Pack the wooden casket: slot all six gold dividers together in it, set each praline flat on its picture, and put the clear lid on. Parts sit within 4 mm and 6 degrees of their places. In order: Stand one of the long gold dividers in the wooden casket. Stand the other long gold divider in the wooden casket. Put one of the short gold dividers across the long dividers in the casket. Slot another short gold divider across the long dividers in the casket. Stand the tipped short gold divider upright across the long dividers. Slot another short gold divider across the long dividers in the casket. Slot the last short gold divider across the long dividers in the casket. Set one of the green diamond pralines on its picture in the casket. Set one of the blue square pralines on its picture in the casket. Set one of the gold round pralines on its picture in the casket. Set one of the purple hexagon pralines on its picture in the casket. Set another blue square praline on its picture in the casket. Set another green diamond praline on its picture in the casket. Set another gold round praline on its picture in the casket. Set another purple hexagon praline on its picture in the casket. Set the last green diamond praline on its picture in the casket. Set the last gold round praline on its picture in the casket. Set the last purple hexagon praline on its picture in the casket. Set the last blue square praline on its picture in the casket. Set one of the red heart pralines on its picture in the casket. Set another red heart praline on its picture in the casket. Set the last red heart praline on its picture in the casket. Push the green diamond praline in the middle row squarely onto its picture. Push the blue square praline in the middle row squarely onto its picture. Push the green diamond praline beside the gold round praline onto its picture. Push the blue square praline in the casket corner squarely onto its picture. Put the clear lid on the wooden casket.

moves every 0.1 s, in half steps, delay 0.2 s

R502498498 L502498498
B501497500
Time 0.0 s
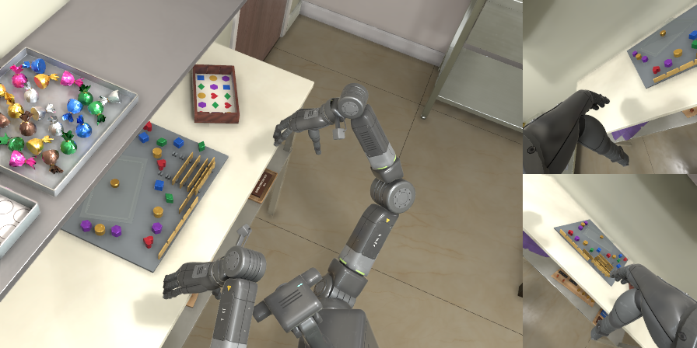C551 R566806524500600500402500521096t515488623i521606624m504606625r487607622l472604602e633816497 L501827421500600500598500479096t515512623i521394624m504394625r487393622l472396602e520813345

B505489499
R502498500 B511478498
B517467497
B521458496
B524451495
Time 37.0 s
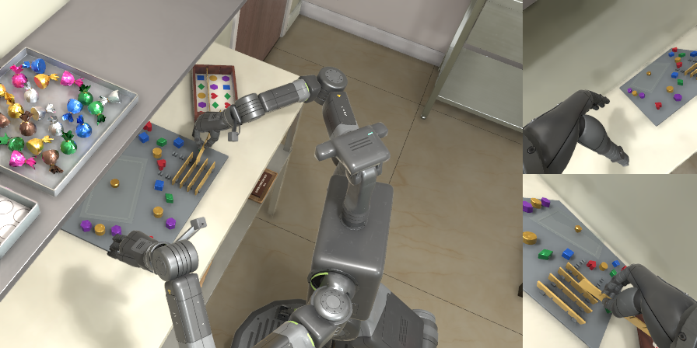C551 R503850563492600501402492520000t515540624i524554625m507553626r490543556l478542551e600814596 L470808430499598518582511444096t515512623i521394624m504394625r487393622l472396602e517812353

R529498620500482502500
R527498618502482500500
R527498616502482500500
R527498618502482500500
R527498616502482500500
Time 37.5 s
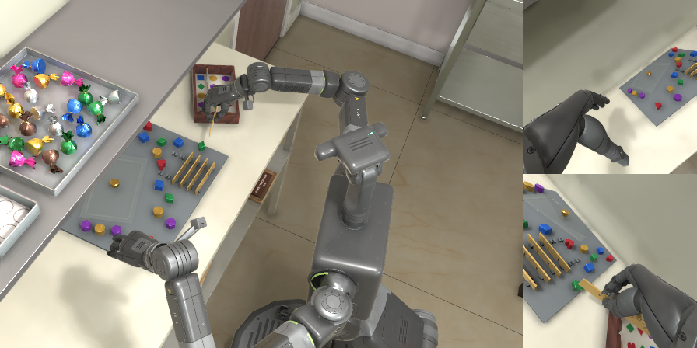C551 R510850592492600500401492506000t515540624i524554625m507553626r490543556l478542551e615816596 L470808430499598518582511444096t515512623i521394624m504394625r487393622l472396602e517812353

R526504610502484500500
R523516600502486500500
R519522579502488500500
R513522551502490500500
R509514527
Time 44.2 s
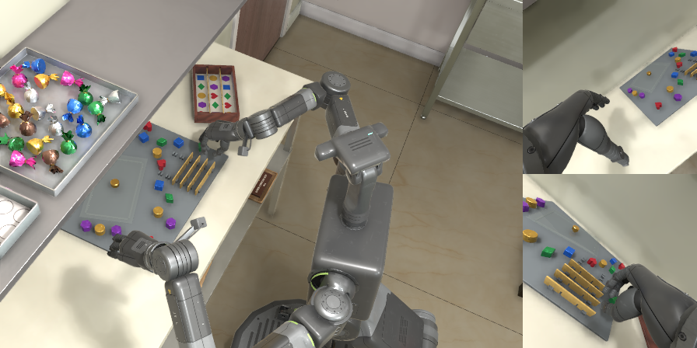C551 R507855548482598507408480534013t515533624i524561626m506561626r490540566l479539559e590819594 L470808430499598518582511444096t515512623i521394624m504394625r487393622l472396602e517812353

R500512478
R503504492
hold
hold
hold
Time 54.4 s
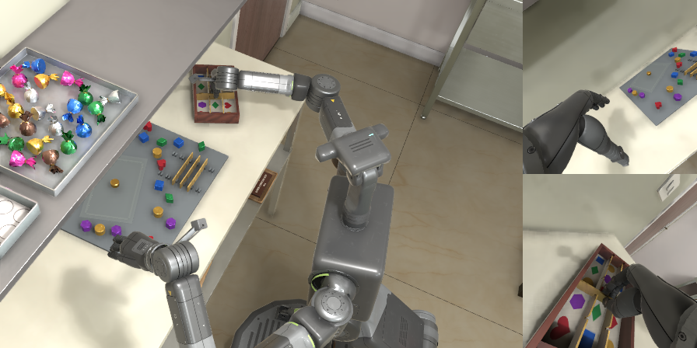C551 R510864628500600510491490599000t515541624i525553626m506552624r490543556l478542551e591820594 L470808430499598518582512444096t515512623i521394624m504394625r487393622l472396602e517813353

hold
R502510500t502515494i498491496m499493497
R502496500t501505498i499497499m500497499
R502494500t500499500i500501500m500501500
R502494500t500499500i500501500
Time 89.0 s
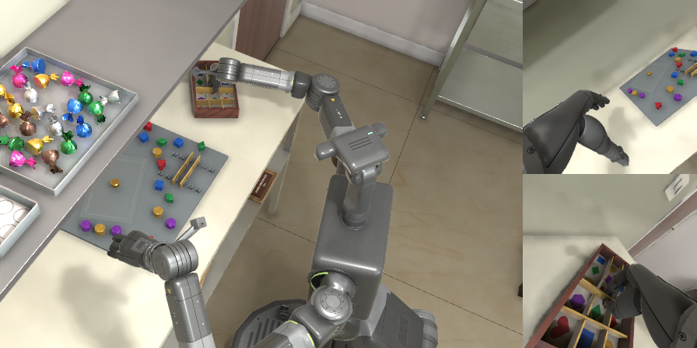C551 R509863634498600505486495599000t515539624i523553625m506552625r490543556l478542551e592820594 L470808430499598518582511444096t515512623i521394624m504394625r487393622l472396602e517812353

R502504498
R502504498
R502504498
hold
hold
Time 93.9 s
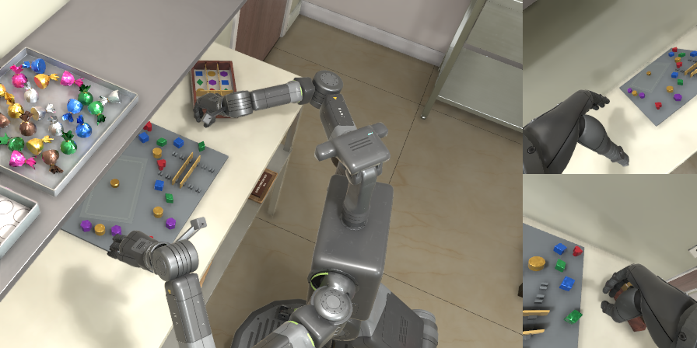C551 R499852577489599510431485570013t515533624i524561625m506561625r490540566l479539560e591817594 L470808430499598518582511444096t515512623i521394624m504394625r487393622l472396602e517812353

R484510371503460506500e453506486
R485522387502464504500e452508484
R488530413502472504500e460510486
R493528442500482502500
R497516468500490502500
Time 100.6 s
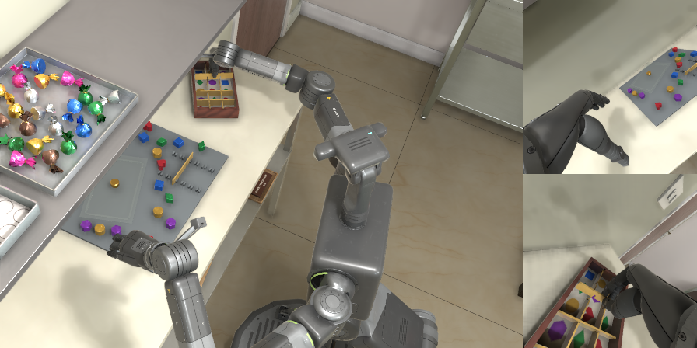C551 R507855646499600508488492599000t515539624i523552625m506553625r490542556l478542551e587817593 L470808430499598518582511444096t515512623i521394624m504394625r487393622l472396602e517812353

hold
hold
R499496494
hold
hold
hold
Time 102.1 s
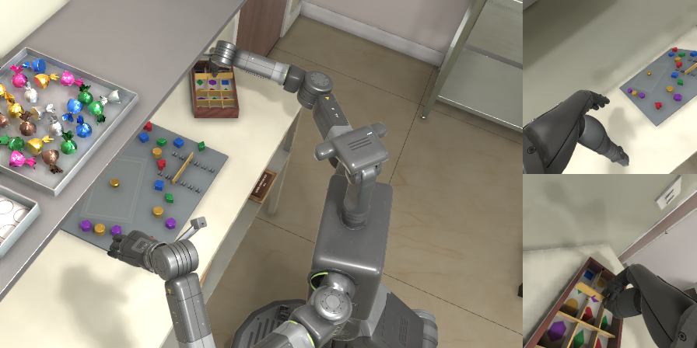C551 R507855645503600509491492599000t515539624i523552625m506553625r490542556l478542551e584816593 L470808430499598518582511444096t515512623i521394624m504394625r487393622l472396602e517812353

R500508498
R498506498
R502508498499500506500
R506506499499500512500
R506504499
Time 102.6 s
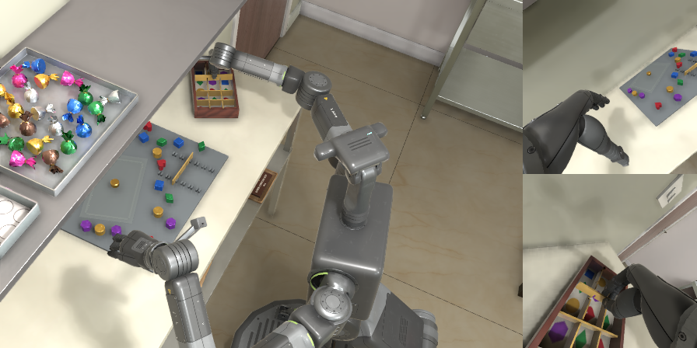C551 R507858645502600508491492599000t515539624i523552625m506553625r490542556l478542551e584817593 L470808430499598518582511444096t515512623i521394624m504394625r487393622l472396602e517812353

hold
R502498498500500502500
hold
hold
hold
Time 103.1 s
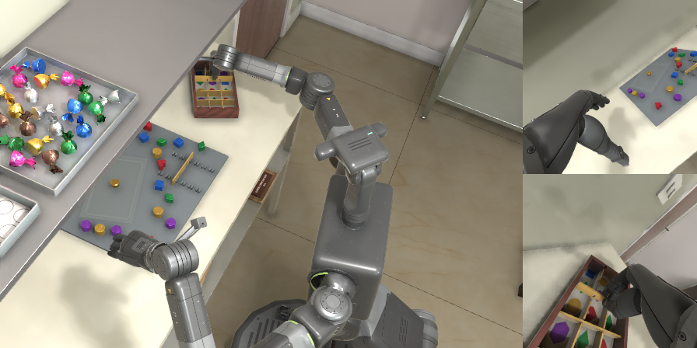C551 R507859645497600508492492599000t515539624i523552625m506553625r490542556l478542551e587818593 L470808430499598518582511444096t515512623i521394624m504394625r487393622l472396602e517812353

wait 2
R502500498500498500500
R502504498
R502510498
R502512498
R502514498
R502512498
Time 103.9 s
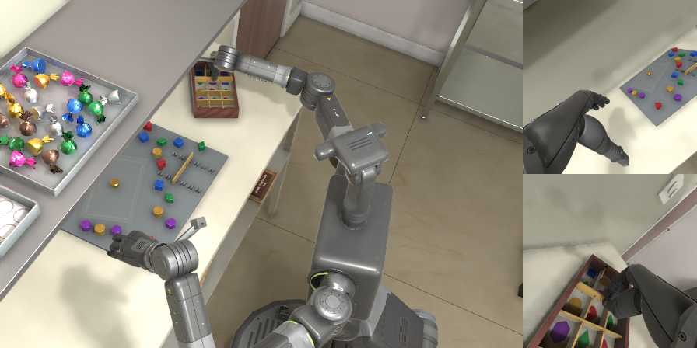C551 R507860645497600508491492599000t515539624i523552625m506553625r490542556l478542551e587819594 L470808430499598518582511444096t515512623i521394624m504394625r487393622l472396602e517812353

R502508498
R502504498
R502502498
hold
hold
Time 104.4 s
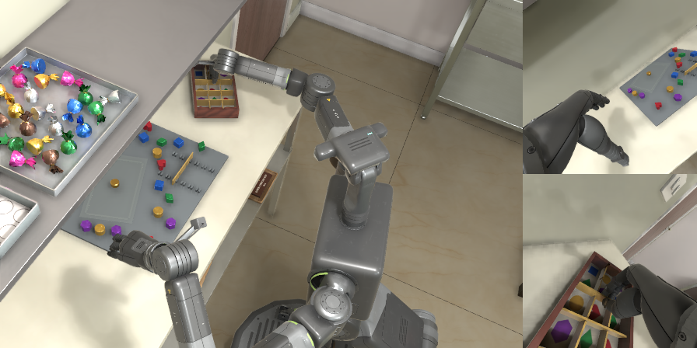C551 R508863645497600508491492599000t515539624i523552625m506553624r490542556l478542551e588819594 L470808430499598518582511444096t515512623i521394624m504394625r487393622l472396602e517812353

hold
R500504498
R500508498
R502510498
R502510500
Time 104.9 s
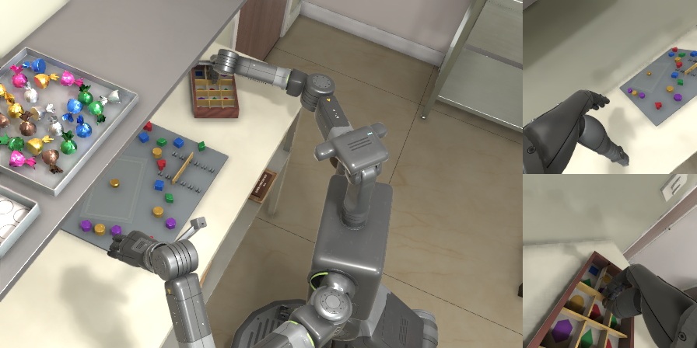C551 R507863645497600508491492599000t515539624i523552625m506553624r490542556l478542551e587820593 L470808430499598518582511444096t515512623i521394624m504394625r487393622l472396602e517812353

R502508500
Rt501510497i499494498m500494497r500501500
hold
hold
R500500498t501506498i499497499m499497499
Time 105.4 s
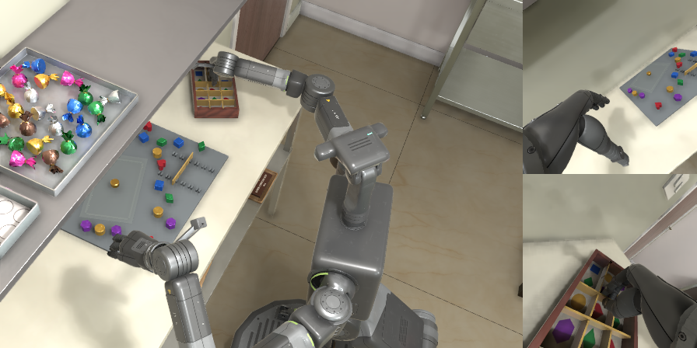C551 R507865645497600508491492599000t515539624i524552625m506553624r490543556l478542551e588820593 L470808430499598518582511444096t515512623i521394624m504394625r487393622l472396602e517812353

R500498498t500501500i499500500m499500500r500499500
R502496498t500499500i500501500m500501500
Rt500498500i500502500m500502500
R502492500t500498500i500503500m500503500
R502488500t500497500i500503500m500503500
R502476498t500496500i500507500m500505500r500499504l501498502
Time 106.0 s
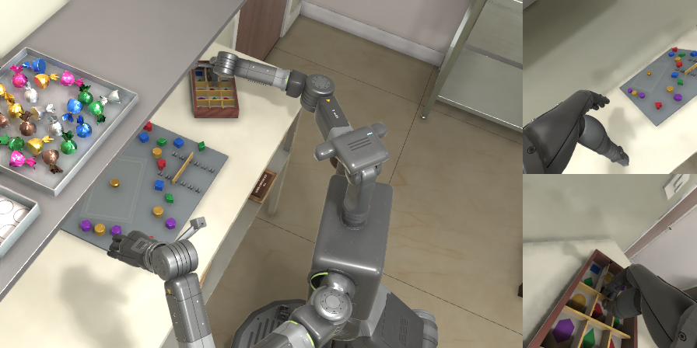C551 R507865645498600508491492599003t515536624i523554626m506555625r490542556l478542551e588820593 L470808430499598518582511444096t515512623i521394624m504394625r487393622l472396602e517813353

R501466494500498502500t500497500l501498505
R498448482500494502500m500503501r500499508l500499504
R495436464500490500500m500502501r500499505l500499503
R488444435500480500500r500499504l500500503e512482503
R481464405500472498500r500500502l500500503e516486502
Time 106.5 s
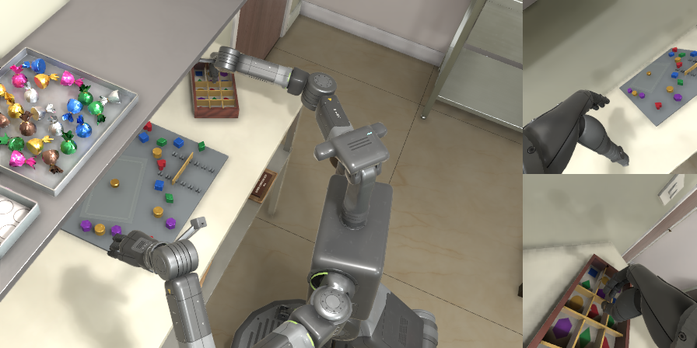C551 R507856642496600508487492599012t515533624i523561626m506560625r490541563l478540555e589818594 L470808430499598518582511444096t515512623i521394624m504394625r487393622l472396602e517812353

R477482380500464498500r500500502l500500503e520492504
R475494366500460498500e512498503
R473498360500456500500
R472496356500456500500l501500501
R474498356500456498500
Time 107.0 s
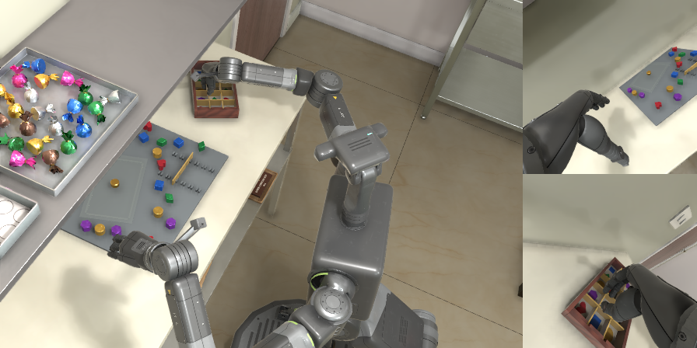C551 R501851614495600507459491591013t515533624i523561626m506561625r490540566l478539559e592816595 L470808430499598518582511444096t515512623i521394624m504394625r487393622l472396602e517812353

R472498356498456498500
R470498356498456498500e467496493
R473498360500456500500e461494490
R473498358500456500500e453496486
R473504362500458500500e446502483
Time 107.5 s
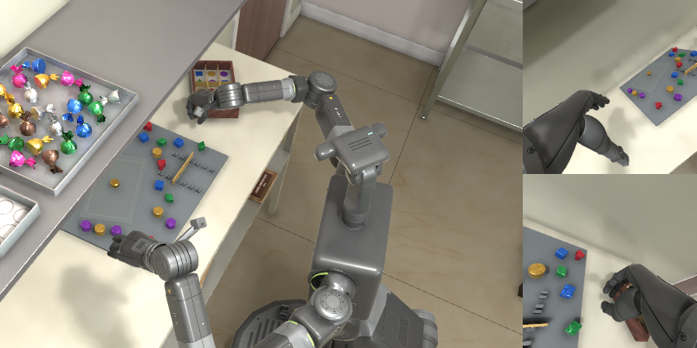C551 R494851579494600506428492569013t515533624i523561626m506561625r490540566l479539559e586816593 L470808430499598518582511444096t515512623i521394624m504394625r487393622l472396602e517812353

R476518372498460500500e446506481
R480530391500466500500
R487532421500476500500
R491524451500484500500
R498512476
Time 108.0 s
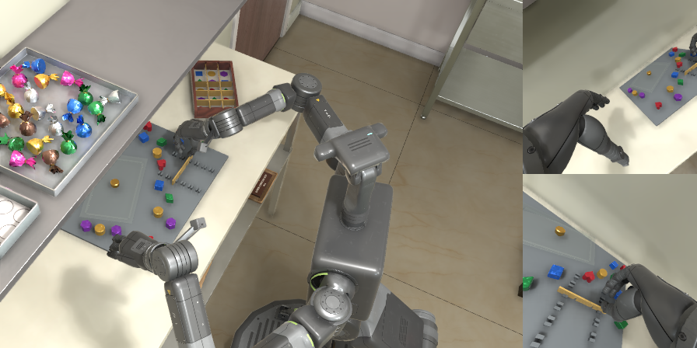C551 R488856550493600504411492544013t515533624i523561626m506561625r490540566l479539559e574818589 L470808430499598518582511444096t515512623i521394624m504394625r487393622l472396602e517812353

hold
hold
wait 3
R502500504
hold
hold
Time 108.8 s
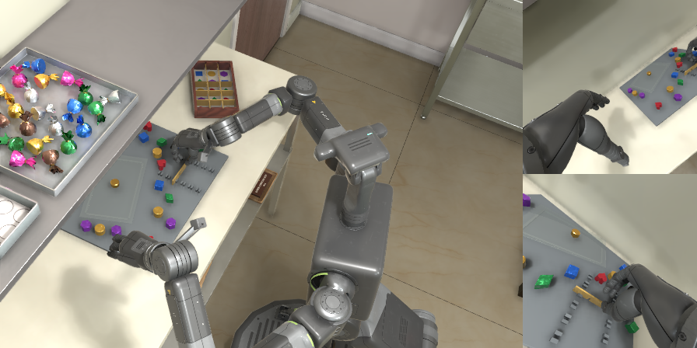C551 R487858547493600504409492541013t515533624i523561626m506561625r490540566l479539559e573819588 L470808430499598518582511444096t515512623i521394624m504394625r487393622l472396602e517812353

hold
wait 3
R502508500
R502520498
R502530498
R502530498
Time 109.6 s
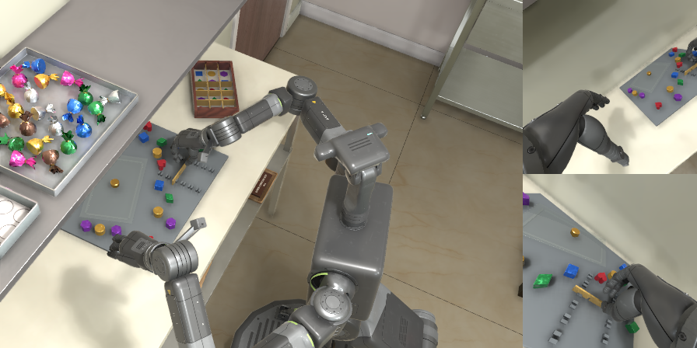C551 R487860547493600504409492541013t515533624i523561626m506561625r490540566l479539559e573820588 L470808430499598518582511444096t515512623i521394624m504394625r487393622l472396602e517812353

R502522500
R502514500
hold
R502500500
hold
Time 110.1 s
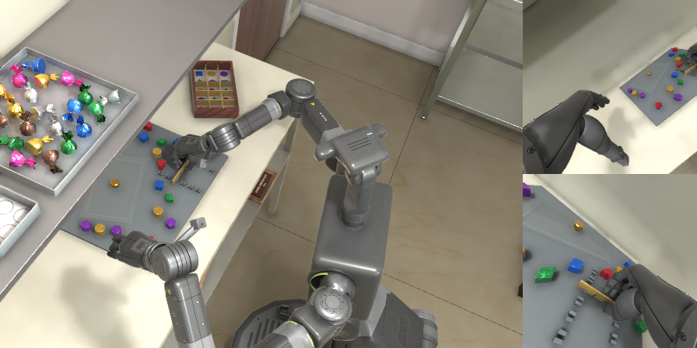C551 R487866547493600504409492541013t515533624i523561626m506561625r490540566l479539559e573822588 L470808430499598518582511444096t515512623i521394624m504394625r487393622l472396602e517812353

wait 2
Rt500503500i500497500m500497500
Rt500505500i500494500m500495500
Rm500495500
Rt500505500i500494500m500494500
Rt500505500i500494500m500495500
Rt500505500m500495500
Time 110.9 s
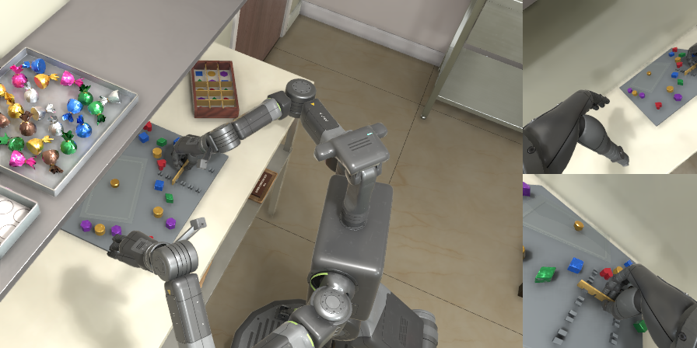C551 R487866547493600504409492541004t515537624i524556626m506556626r490540566l479539559e573822588 L470808430499598518582511444096t515512623i521394624m504394625r487393622l472396602e517812353

Rt501503499i500498499m500498499
Rt501508496i499496497m500497497r500500498l500500499
Rt502513494i498495497m500495496r500500497l500500497
Rt501514495i498494497
Rt501512496r500500497
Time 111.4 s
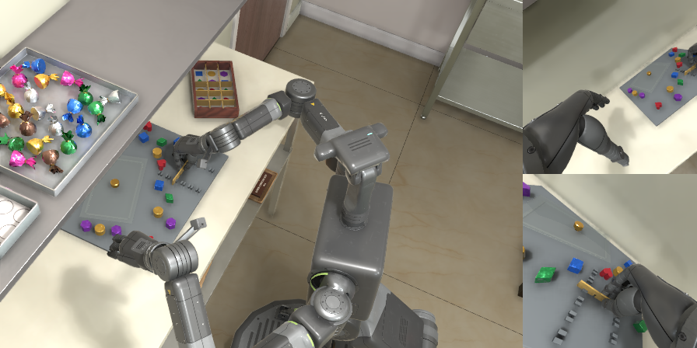C551 R487866547493600504409492541000t515539624i524553625m506553625r490540564l479539558e573822588 L470808430499598518582511444096t515512623i521394624m504394625r487393622l472396602e517812353

Rr500500497l501500498
Rl501501498
Rr500500497l500501498
R502494500l500500498
R502484500r499500497l500500498
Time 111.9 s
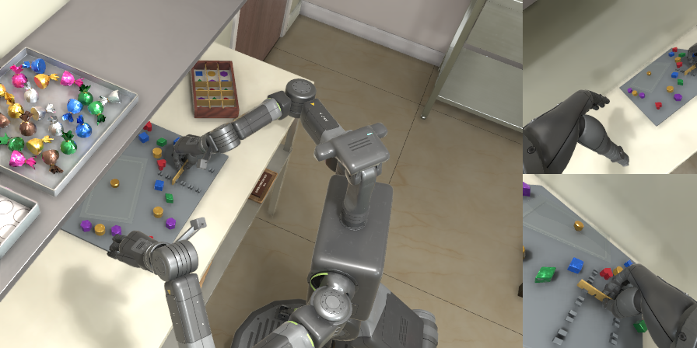C551 R487866547493600504409492541000t515540624i523553625m507553625r491540561l479540555e573822588 L470808430499598518582511444096t515512623i521394624m504394625r487393622l472396602e517812353

R502470502
R502446504
R503430510498502500500m499494497r500501499l500501498e502466502
R507430529498508500500
R511446551500514500500
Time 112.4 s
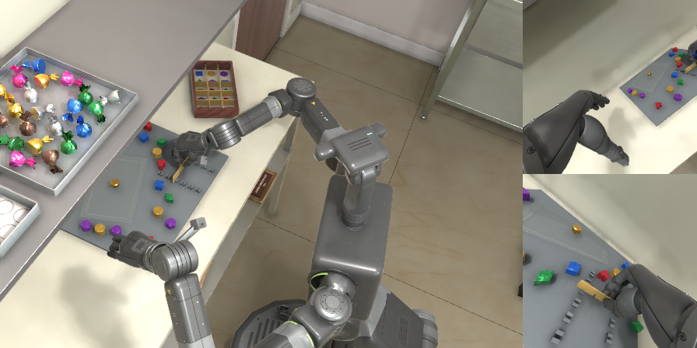C551 R487857548492600503409492542000t515540624i523553625m507553625r490540558l479540552e573819589 L470808430499598518582511444096t515512623i521394624m504394625r487393622l472396602e517812353

R515468579500522500500t502512496r500501499l500501499
R517486599500526500500
R521496613500530500500
R523500616502532500500r500502499
R523500616502532500500e541496512
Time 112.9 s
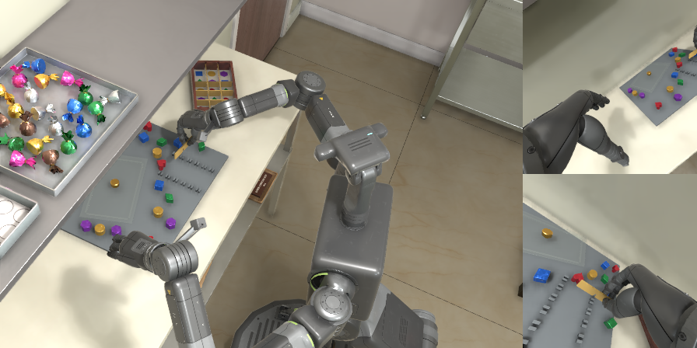C551 R490849564493600504417492555000t515540624i523553625m506553625r490542556l478542551e582816592 L470808430499598518582511444096t515512623i521394624m504394625r487393622l472396602e517812353

R521498617500532500500
R521496615500532500500
R521498615500532500500
R523498614502532500500
R521498615502532500500
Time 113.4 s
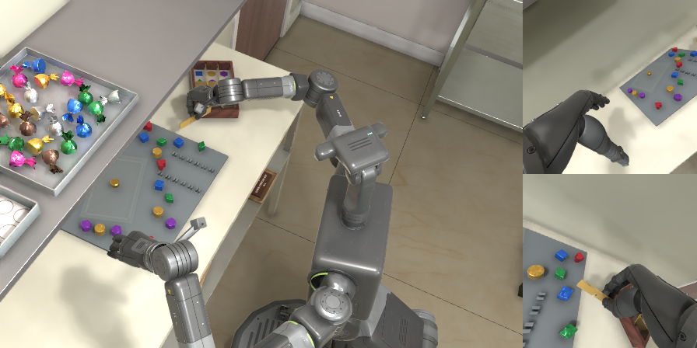C551 R495850593495600505435492575000t515540624i523553625m506553625r490543555l478542550e590816594 L470808430499598518582511444096t515512623i521394624m504394625r487393622l472396602e517812353

R521498615502532500500e508496501
R521498615500530500500e500494500
R523496614500532500500e496496498
R521496613502532500500e484498496
R521498613502532500500e473498494
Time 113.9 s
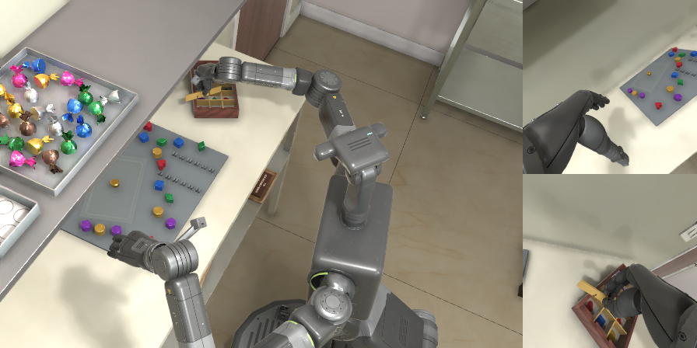C551 R500850622497600506457493590000t515540624i523553625m506553625r490543555l478542550e591815594 L470808430499598518582511444096t515512623i521394624m504394625r487393622l472396602e517813353

R520502611502530502500e467496493
R518512603502528502500
R514520585502524500500
R512526561502518500500
R508518537502510500500
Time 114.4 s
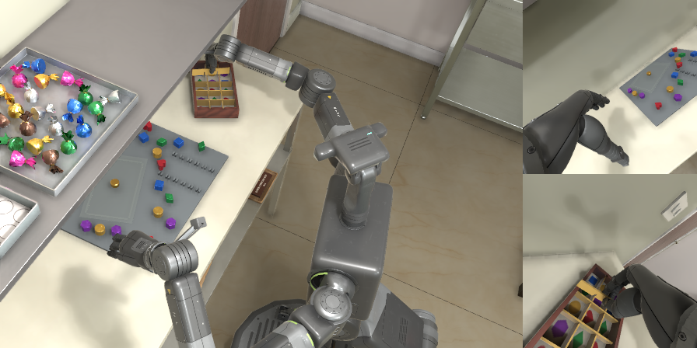C551 R505852649498600507481493598000t515540624i523553625m506553625r490543555l478542550e583815592 L470808430499598518582511444096t515512623i521394624m504394625r487393622l472396602e517812353

R503508516
R502502504502502500500
hold
hold
R500496496
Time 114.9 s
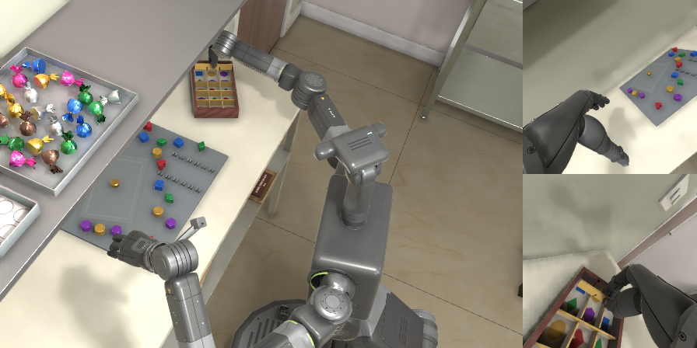C551 R506855657499600508488492599000t515540624i523553625m506553625r490543555l478542550e580816591 L470808430499598518582511444096t515512623i521394624m504394625r487393622l472396602e517812353

hold
hold
R499494494
hold
hold
